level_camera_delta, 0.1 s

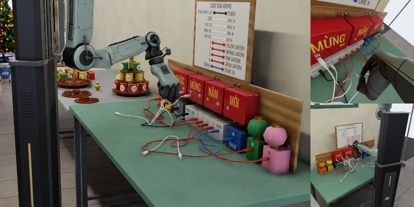R 61 411 1764, -5 97 23, 61 21 -76, 0, tips 22 43 129, 25 65 132, 9 55 75, -14 52 67. Base. Camera 546, 0 23 97, 100 -2 0

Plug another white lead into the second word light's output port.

R521501503502517493500t503520489i504481486m500500500r500500500 B500500500
